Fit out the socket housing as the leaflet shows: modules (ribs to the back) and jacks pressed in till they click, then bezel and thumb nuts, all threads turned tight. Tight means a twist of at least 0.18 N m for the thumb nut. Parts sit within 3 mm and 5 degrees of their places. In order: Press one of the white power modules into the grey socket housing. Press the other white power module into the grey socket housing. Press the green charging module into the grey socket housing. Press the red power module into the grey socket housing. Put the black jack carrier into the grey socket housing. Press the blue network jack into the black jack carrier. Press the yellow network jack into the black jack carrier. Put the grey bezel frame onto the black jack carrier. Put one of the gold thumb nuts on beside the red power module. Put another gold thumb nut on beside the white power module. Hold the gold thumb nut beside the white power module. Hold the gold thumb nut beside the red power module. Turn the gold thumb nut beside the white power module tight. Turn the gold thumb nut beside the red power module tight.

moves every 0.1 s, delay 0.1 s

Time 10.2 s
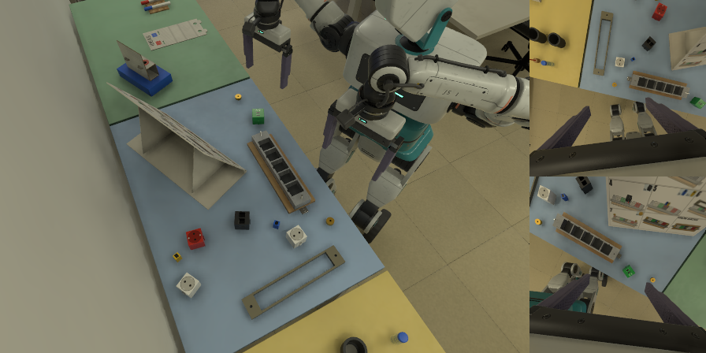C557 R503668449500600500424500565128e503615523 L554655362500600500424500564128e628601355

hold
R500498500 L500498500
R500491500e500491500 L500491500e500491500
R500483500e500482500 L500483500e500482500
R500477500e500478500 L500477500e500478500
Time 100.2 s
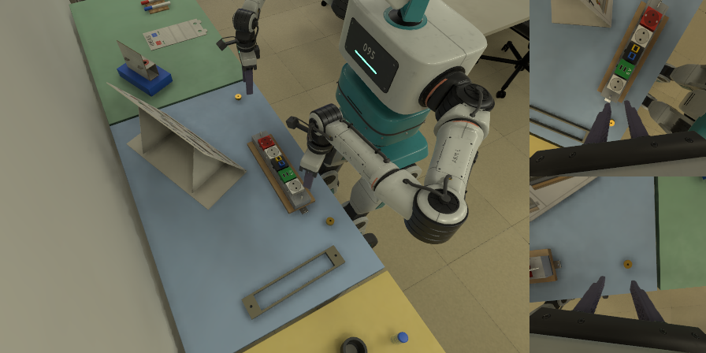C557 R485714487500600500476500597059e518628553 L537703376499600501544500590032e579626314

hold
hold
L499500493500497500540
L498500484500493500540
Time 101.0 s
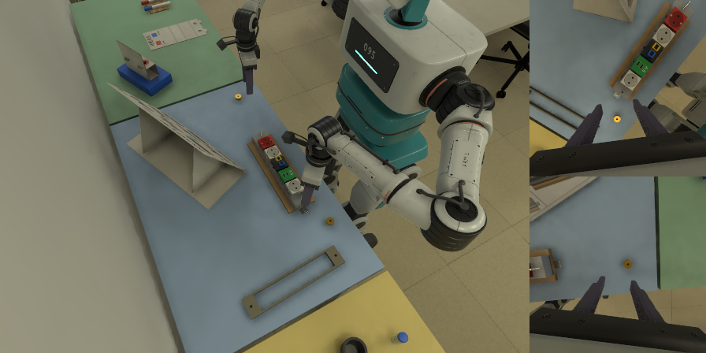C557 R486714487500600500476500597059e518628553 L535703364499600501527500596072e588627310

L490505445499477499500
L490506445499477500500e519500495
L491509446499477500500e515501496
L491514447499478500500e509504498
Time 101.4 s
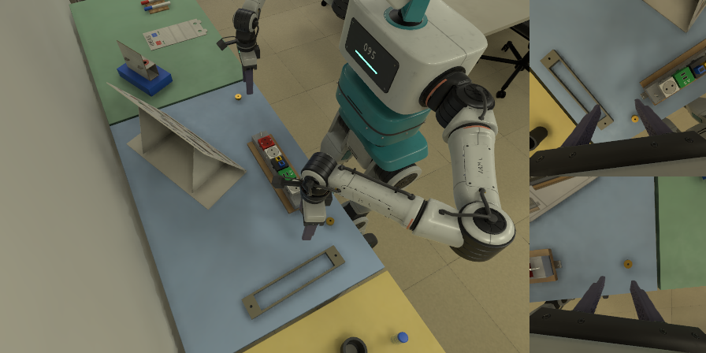C557 R486714487500600500476500597059e518628553 L532705340500600501492499600081e598629306

L492523451499479500500
L492530457499480500500
L494531465499483500500
L495528474499488501500
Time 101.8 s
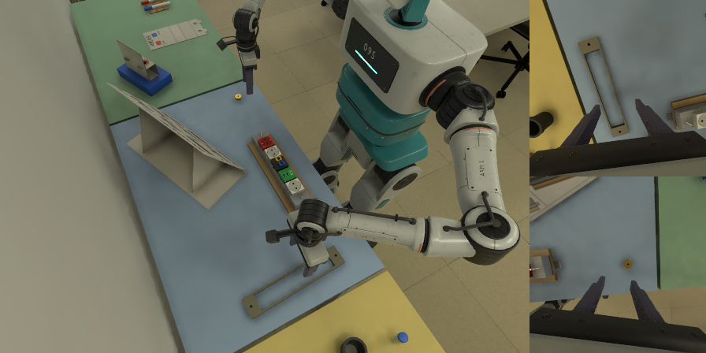C557 R486714487500600500476500597059e518628553 L528715318501600501460500592081e601632306

L496521485499493501500
L498513494
L499507499500499500500
L500504500
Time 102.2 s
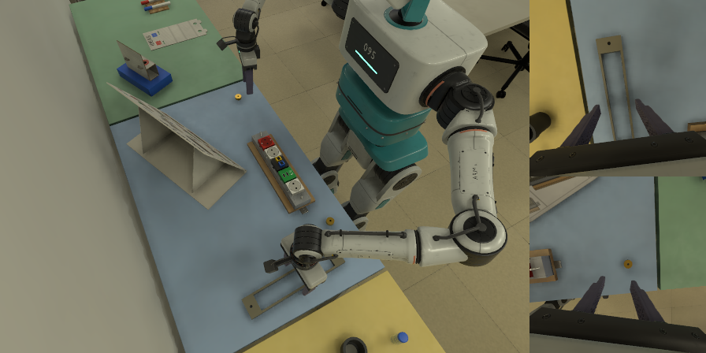C557 R486714487500600500476500597059e518628553 L527724310500600500449500586081e599636306

hold
hold
hold
L498505501
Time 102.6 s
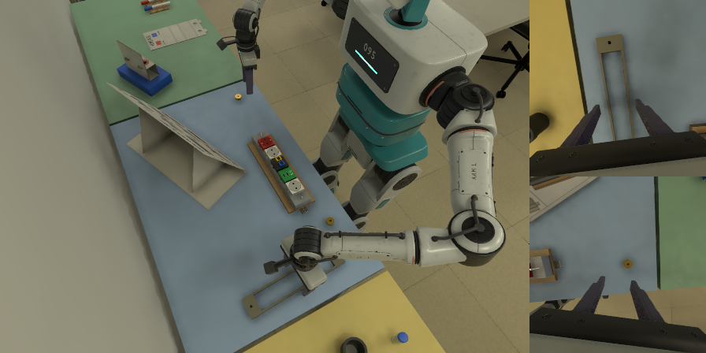C557 R486714487500600500476500597059e518628553 L527725310500600500448500586081e599636306

L497511501499500501500
L498515500
L499516500
L500512500
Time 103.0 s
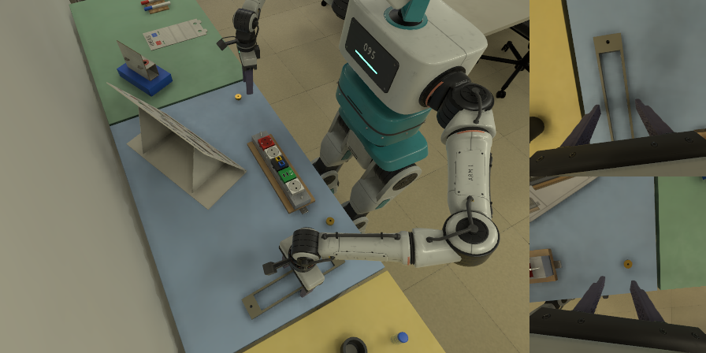C557 R486714487500600500476500597059e518628553 L526730311500600499448500586081e598638307

L500506500
L500503500
hold
hold
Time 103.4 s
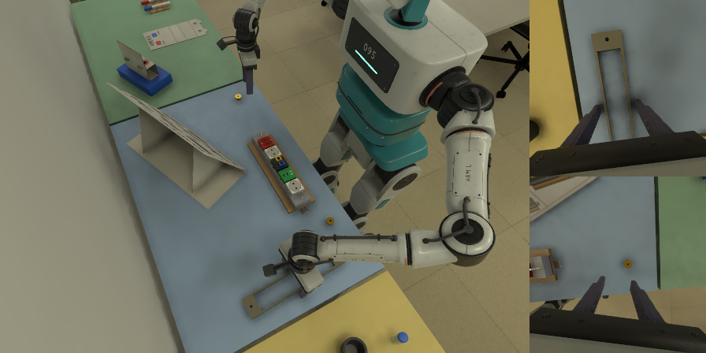C557 R486714487500600500476500597059e518628553 L526733311500600499448500586081e597639307

hold
R500500500500500500488 L500500500500500500460
L500500500500500500460
L500500500500500500460
hold
L500500500500500500460
L500500500500500500490
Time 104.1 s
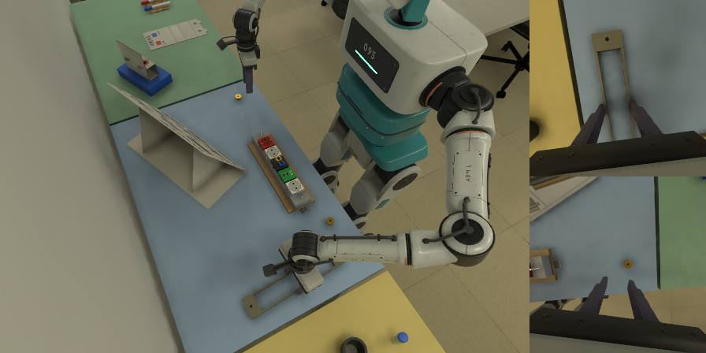C557 R486714487500600500476500597047e518628553 L526733311500600499448500586058e597639307

R497502501 L500496500500500500490
R491505504500502500500 L500489501500500500490e500491499
R483510507500504500500 L499480508500505500500e501489499
R475516510500506500500 L499471520500512500500e505488498
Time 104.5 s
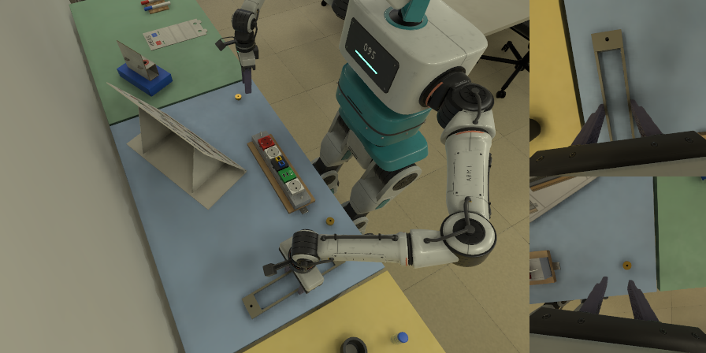C557 R484715488500600500477500597047e517628553 L526731311500600499448500586058e597638307

R476519510500507500500 L500469533501519500500e501489499
R486517506500506500500 L501471544501525500500e498491500
R494511502500504501500 L501475550500529500500e491491502
R499507501 L501480552500530499500e485493504
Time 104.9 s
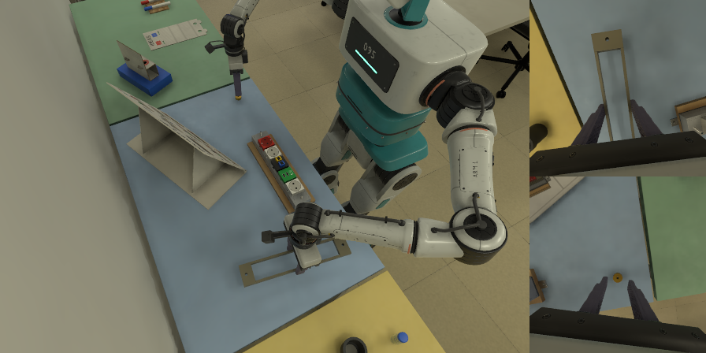C557 R475722491501600500486500599047e514628550 L526719324499600500474500597058e598633307

R500503500 L500482553501530499500e480493505
L499484554501530500500e476492509
L498486555500530500500
L497489555500529500500
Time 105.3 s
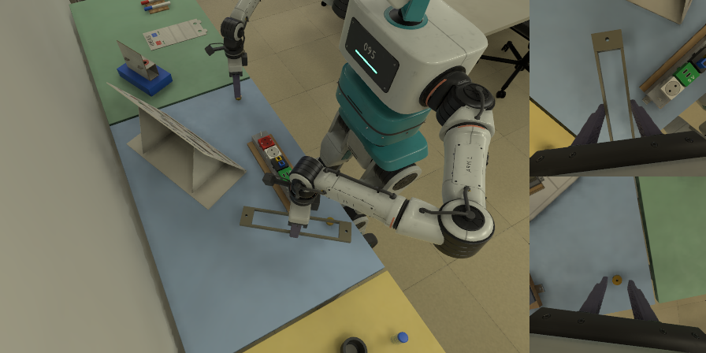C557 R475724491500600500488500599047e513629549 L526711348499600500520500598058e589630309

L494493556501527500500
L492497556501525499500
L491500555500524500500e459498529
L490503555500523500500
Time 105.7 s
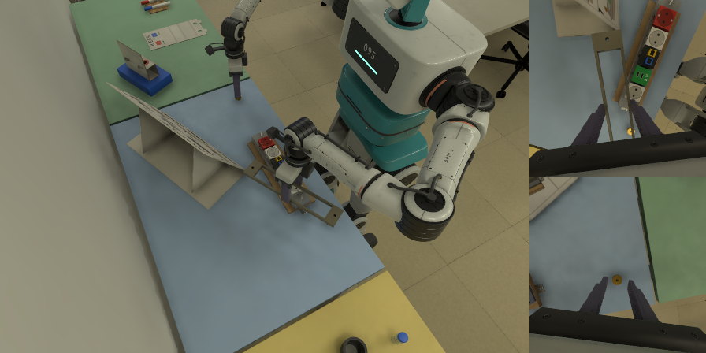C557 R475724491500600500488500599047e513629549 L523707372500600500559500581058e573629317

L488505553501521500500
L488506551501520501500
L490507541501516501500
L493506529501511501500
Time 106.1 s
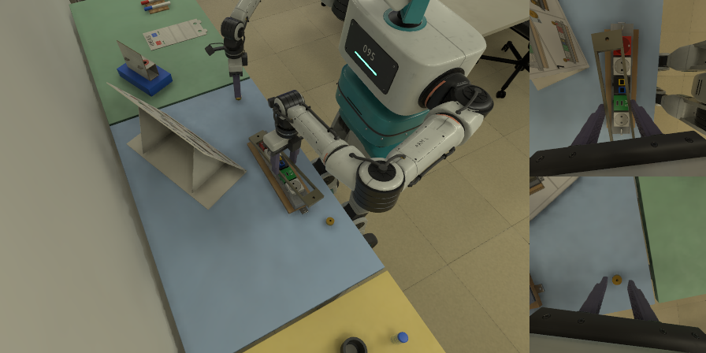C557 R475724491500600500488500599047e514630550 L518710396500600500583500556058e556631332

L496506516501506501500
L499509506500502500500
L500509501
L499506500
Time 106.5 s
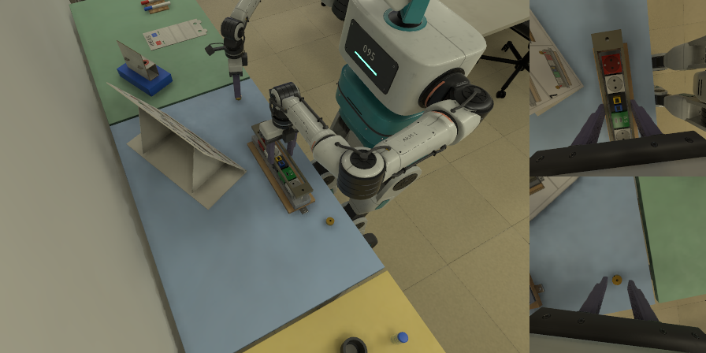C557 R475724491500600500488500599047e514630550 L516713404500600500588500547058e551633339

Le500497500
hold
L500500500
hold
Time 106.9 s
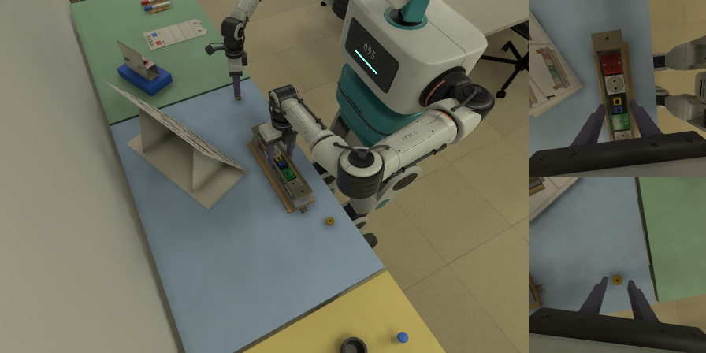C557 R475724491500600500488500599047e513629549 L515714404500600500588500547058e551633339

hold
L501500499
L501501499
L501503500
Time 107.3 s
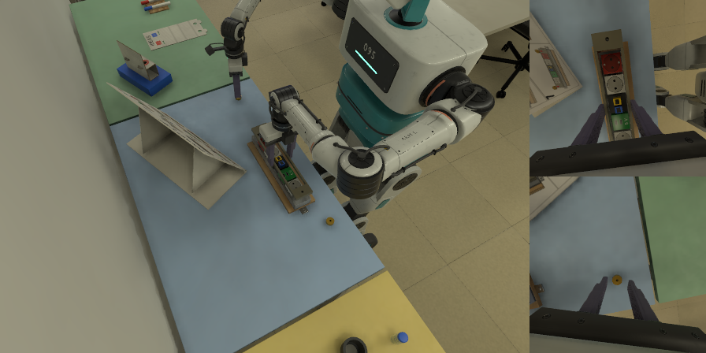C557 R475724491500600500488500599047e513629549 L516715404500600500588500547058e551633339

L501504500
L500504500
L500504500
L500505500
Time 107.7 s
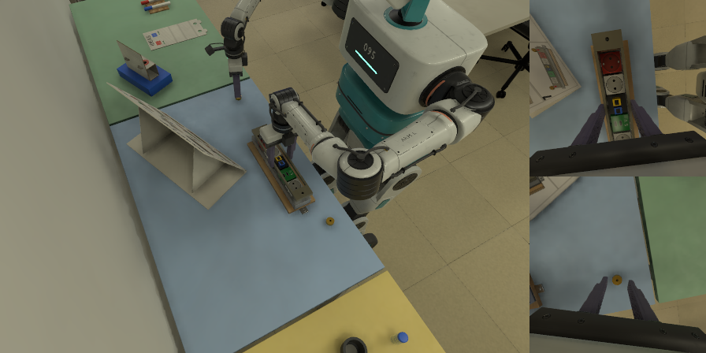C557 R475724491500600500488500599047e513629549 L516717404500600500588500547058e551634339

L500505500
L500504500
L500504500
L500504500
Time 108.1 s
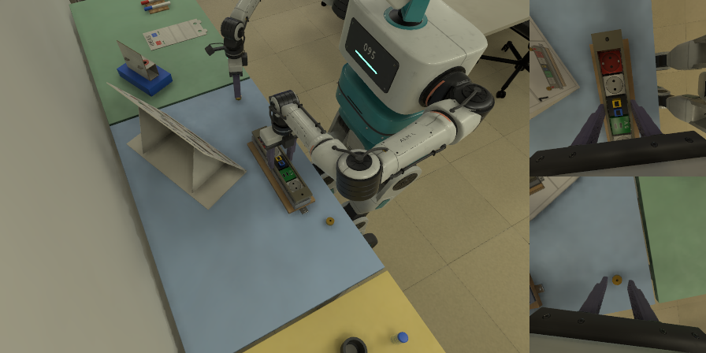C557 R475724491500600500488500599047e513629549 L516719404500600500588500547058e551636339

L500504500
L500505500
L500505500
L500504500
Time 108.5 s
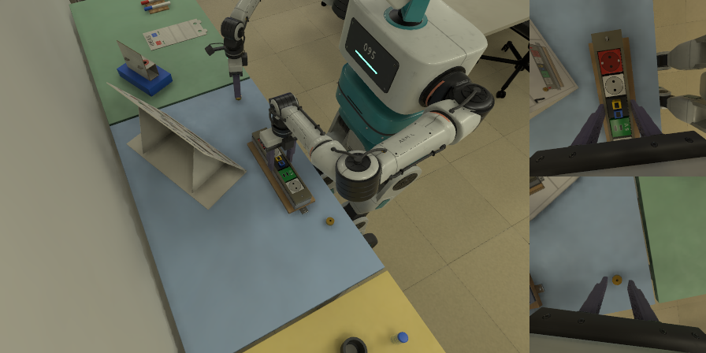C557 R475724491500600500488500599047e513629549 L516722404500600500588500547058e551637339

L500504500
L500503500
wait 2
L501501499
L501500499
hold
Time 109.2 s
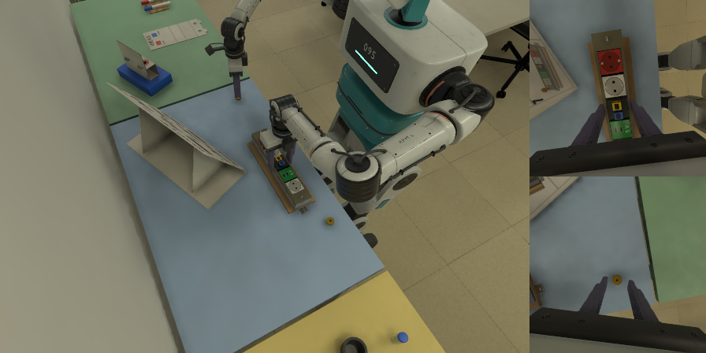C557 R475724491500600500488500599047e513629549 L516723404499600501588500547058e551638339

R500500500
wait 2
R501505500 L500501500500500500515
R501511499500501500500
R501515499e495506497
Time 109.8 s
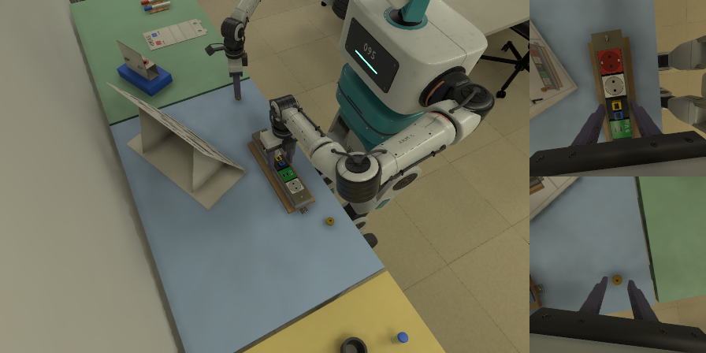C557 R475725491500600500488500599047e513629549 L516723404500600501588500547058e551638339

R500516500e495507496
R500512500500500500500e496504497
R500507500e498502498
Re499501499
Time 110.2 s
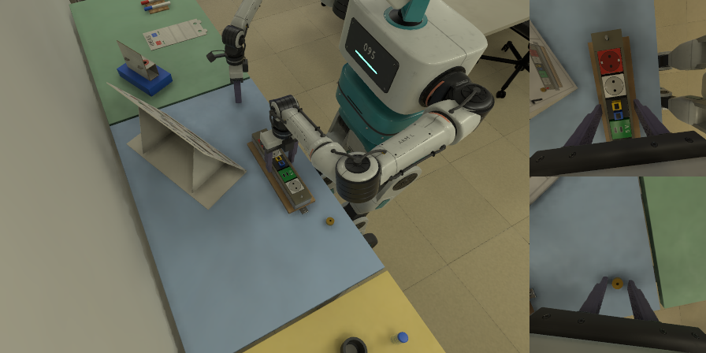C557 R475731491500600500489500599047e511631548 L516723404500600501588500547073e551638339

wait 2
R500500500500500500460
R500500500500500500460
R500500500500500500460
hold
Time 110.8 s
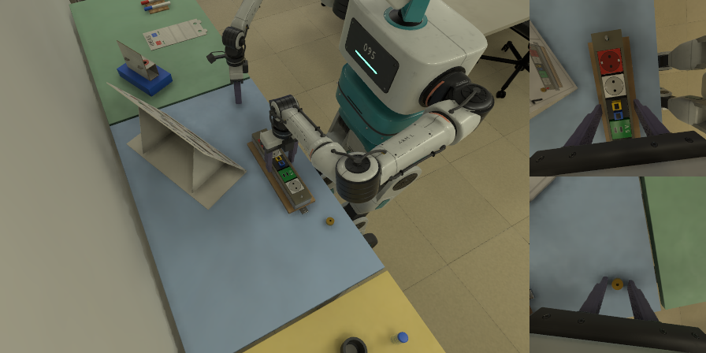C557 R475732491500600500489500599047e511631548 L516723404500600501588500547073e551638339

R500500500500500500473
hold
R500496500 L500496500
R500490500 L500489500
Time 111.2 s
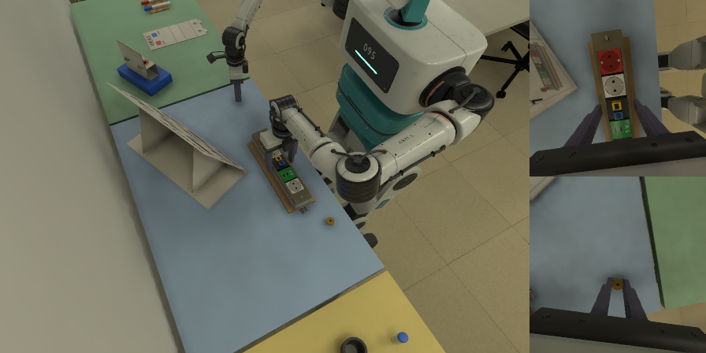C557 R475732491500600500489500599024e511631548 L516723404500600501588500547073e551638339

R501479497500496500500 L501480500
R503467493500489500500 L502470499500499500500
R507462485501481500500 L509466493500492500500e505479490
R511463475501475499500 L521469484500483500500
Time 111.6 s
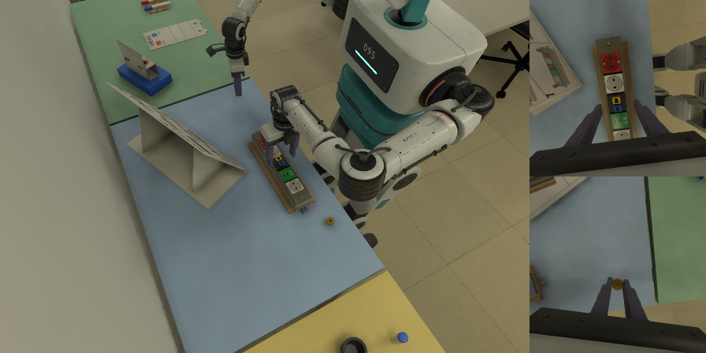C557 R476721489500600500477500597024e513630549 L517712403499600501587500549073e552634338

R514467466500472499500 L531477477500475499500
R516474460500470500500 L537487472500471499500
R518483455500470500500 L539497469499470499500
R521491451500470499500 L538506466499469499500
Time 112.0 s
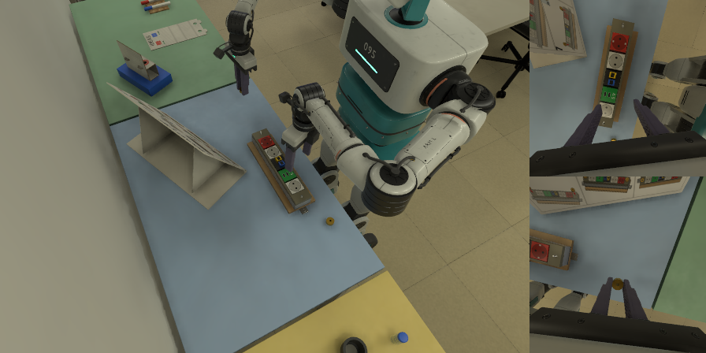C557 R483708473499600501438499578024e508625544 L531704393499600500562500578073e561627327

R521498448500472499500 L536513464500469499500e540504470
R521502448499474500500e474492455 L534519463500470499500e545507471
R521506450499475500500e477495452 L528520463500470499500e544510476
R520508452499477500500e481498454 L521520466500470499500e542510481
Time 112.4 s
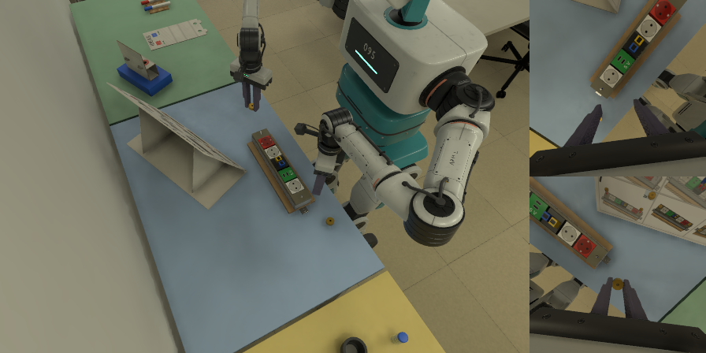C557 R492707451500600501411499546024e496621526 L547710377500600500520500598073e579629313

R516508460499482500500 L515519467500470499500
R511508472499487500500 L512519468499470499500
R506508484499493500500 L510517471499472500500
R502510495 L508515475499476500500
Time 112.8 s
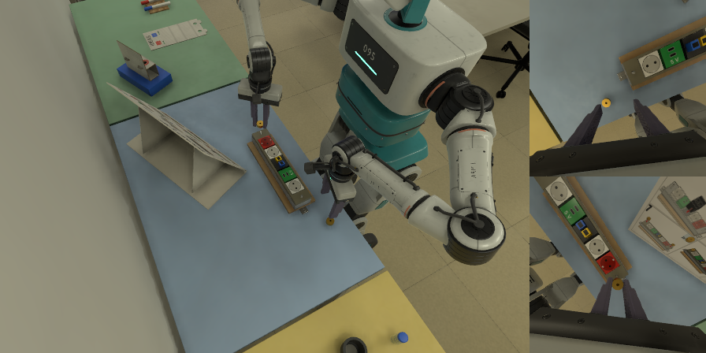C557 R499711436500600501402499522024e490621508 L553718363500600500474500596073e597634307

R500510500 L505512482500483500500
R500506500 L502509491500491500500
R500503500 L501506496
R500501500500499500500 L500504499
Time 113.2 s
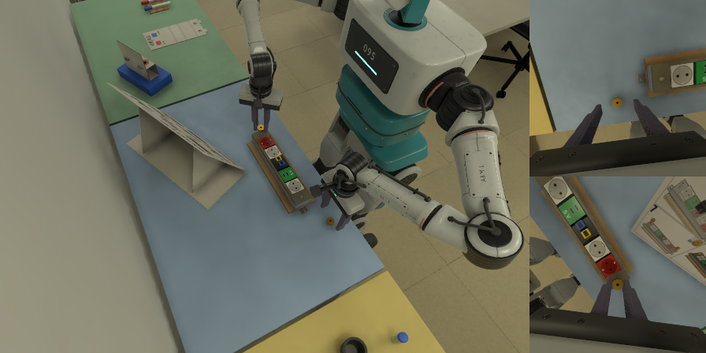C557 R499714435500600500402500522024e489623506 L555723357500600500453500588073e606636305

L500503500
hold
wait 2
R500501501
R500502501
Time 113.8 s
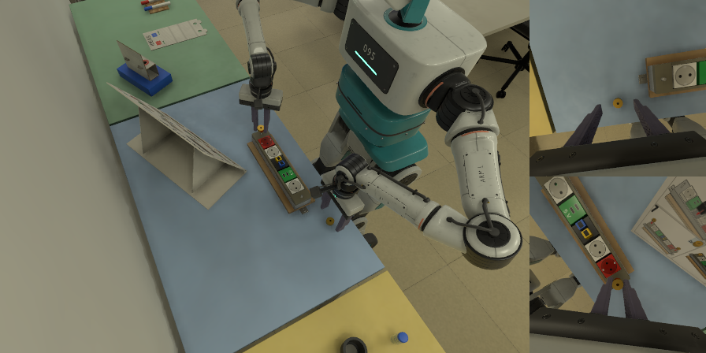C557 R499714435500600500402500521024e489624506 L555724356500600500454500589073e606637305

R500503501
R500504500
R500505500
R500504500
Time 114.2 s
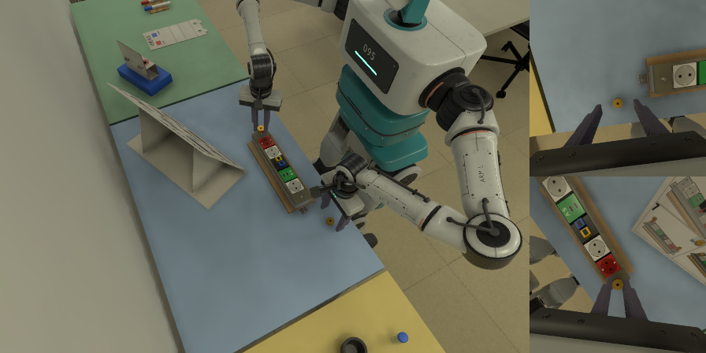C557 R499716435500600500402500521024e489624506 L555724356500600500454500589073e606637305

R500504500
R500504500
R500503500
hold
